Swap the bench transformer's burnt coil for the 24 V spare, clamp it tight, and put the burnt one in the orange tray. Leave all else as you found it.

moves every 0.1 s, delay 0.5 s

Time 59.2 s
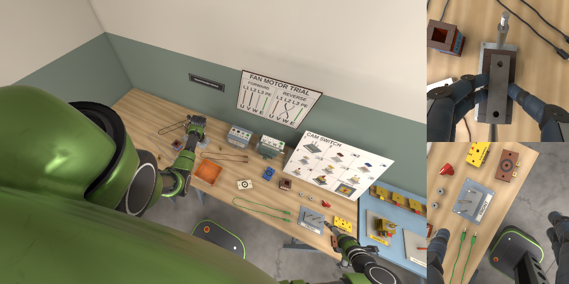C558 R624693249523597512511510401126t500425646i512574647m488574647e528650211 L468714408467593517545500589019t500518645i512482646m488482646e462648299

hold
L500487499
L500474499
L499458500500500500500
L498451499
L489453499
L478464500
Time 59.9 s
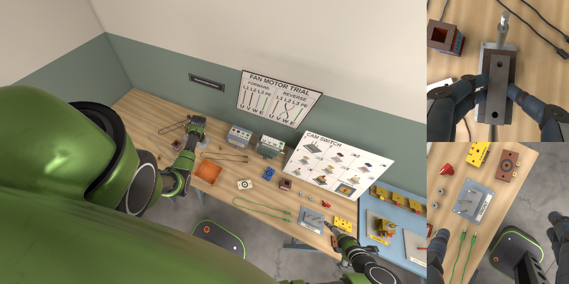C558 R624693249523597512511510401126t500425646i512574647m488574647e528650211 L468714408467593517545500589018t500517644i512482646m488482646e462648299

L461481501
L448497503
L439511503
L436521503
L437529502
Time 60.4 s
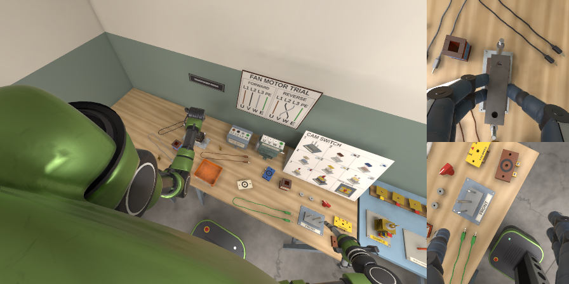C558 R624693248523597512511510401126t500425646i512574647m488574647e528650211 L466698409467593517545500589018t500517644i512482646m488482646e462649298

L441535502
L446541502
L450546501
L457551501
L464554500
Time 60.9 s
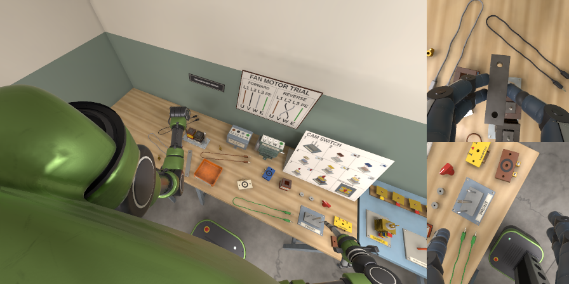C558 R624693248523597512512510401126t500425646i512574647m488574647e528650211 L440701410467593517545500589018t500517644i512482646m488482646e455649299

L475552500
L485546499
L494534499
L499522499
L500510498
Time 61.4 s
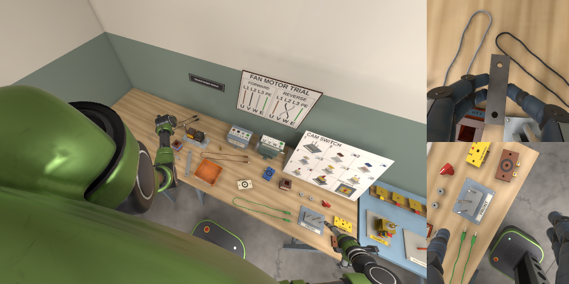C558 R624693249523597512512510401126t500425646i512574647m488574647e528650211 L419723412467593517545500589018t500517644i512482646m488482646e448646306

L501504498t500485494i500514495m500514495
Lt500495499i500505499m500505499
Lt500501500i500499500m500499500
Lt500502500i500497500m500497500
Lt500502499i500496500m500496500
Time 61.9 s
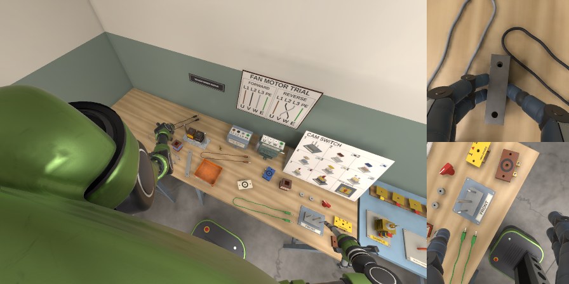C558 R624693248523597512512510401126t500425646i512574647m488574647e528650211 L415737412466593517545500590018t500517644i512482646m488482646e445641315

Lt500503500i500495500m500494501
Lt500506500i500494500m500491501
Lt500507501m500489502
Lt500504501m500488502
Lm500489502
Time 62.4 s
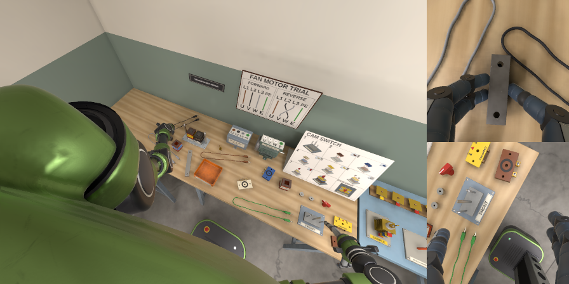C558 R624694249523597512511510401126t500425646i512574647m488574647e528650211 L415738412466593517545500589023t500521645i512480646m488482645e445641316

Lm500489502
hold
Lm500491502
Lm500491503
Lm500492503
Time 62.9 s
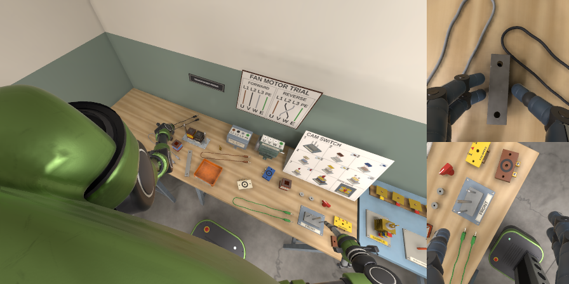C558 R624694249523597512511510401126t500425646i512574647m488574647e528650211 L415738412466593517545500590035t500527645i512474646m488477645e444640316

hold
L500500497t500505500i500495500m500488502
L500490497t500513500i500486500m500478501
L501477497t500514500i500486500m500474500
L503458498m500485499
L507444497t500505500i500495500m500501499
L514437496m500508499
L522437495m500508500
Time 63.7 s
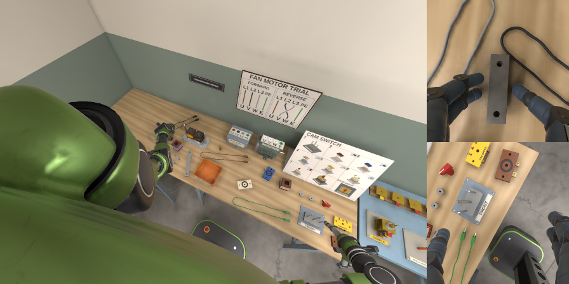C558 R624694249523597512511510401126t500425646i512574647m488574647e528650211 L415737412466593517545500590047t500532646i512470646m488464648e445641315

L532442495m500505500
L541448495
L551458494
L557468493
L562480492
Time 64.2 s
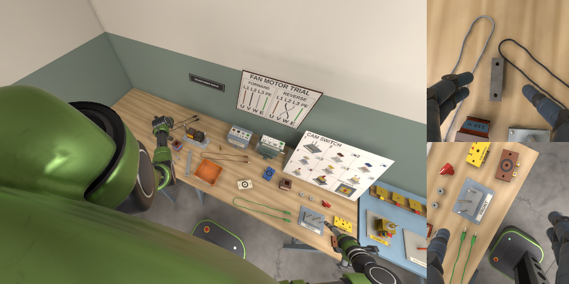C558 R624693249523597512511510401126t500425646i512574647m488574647e528650211 L419715412467593517545500589066t500542646i512460646m488457647e449647303

L565490492
L566502492
L565513492
L560525492
L554534493
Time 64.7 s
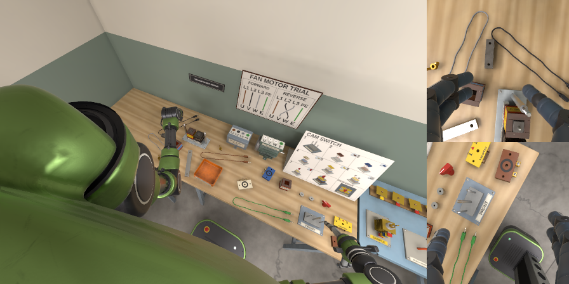C558 R624693249523597512511510401126t500425646i512574647m488574647e528650211 L438698409466593517545500589065t500542646i512460646m488459647e454649298

L541540494
L527541496
L513536498
L505530499
L501524499
